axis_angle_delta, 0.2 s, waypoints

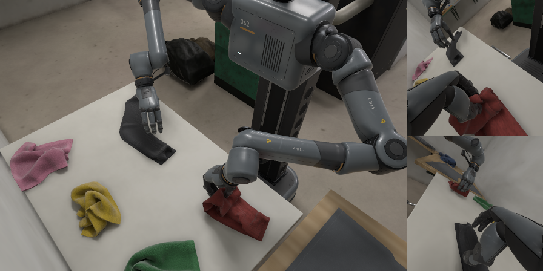R 439 -182 202, 12 21 -97, 52 82 25, 57, tips 17 10 124, 27 83 125, 6 84 125, -16 84 121. L 465 168 177, 1 19 -98, 4 98 19, 8, tips 17 -35 123, 25 -59 124, 6 -60 124, -13 -56 121. Base. Camera 840 459 953, -47 -48 -74, -71 71 0

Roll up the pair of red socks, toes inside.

right position: 0.0 0.0 0.0; rotation: -0.23 -0.21 0.95 0.1; gripper: 5.7; thumb: 0.0 0.0 0.0; index: 0.0 0.0 0.0; middle: 0.0 0.0 0.0; ring: 0.0 0.1 0.0
left position: -0.1 0.9 0.4; rotation: -0.98 0.06 0.21 8.4; gripper: 0.0; thumb: 0.1 -0.9 -0.3; index: 0.0 0.6 -0.2; middle: 0.0 0.2 -0.1; ring: 0.0 0.1 0.0
base: 0.0 0.0 0.0
